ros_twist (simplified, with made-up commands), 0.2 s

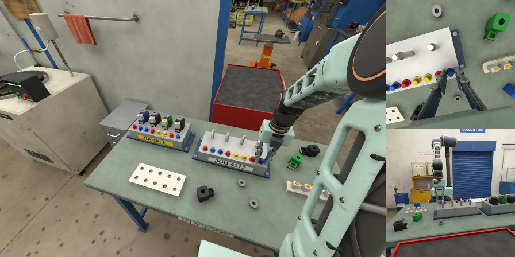R 451 -10 97, 0 -1 -100, 0 -100 1, 24. Base. Head 17 44. Camera -1 158 640, 69 21 -69, 29 -96 0

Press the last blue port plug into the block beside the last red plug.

twist: {linear: {x: 0.000, y: 0.000, z: 0.063}, angular: {x: 0.00, y: 0.00, z: 0.00}}
gripper: {position: 0.025}
cmd_vel: {linear: {x: 0.000, y: 0.000}, angular: {z: 0.00}}
head: {pan: 0.00, tilt: 0.00}
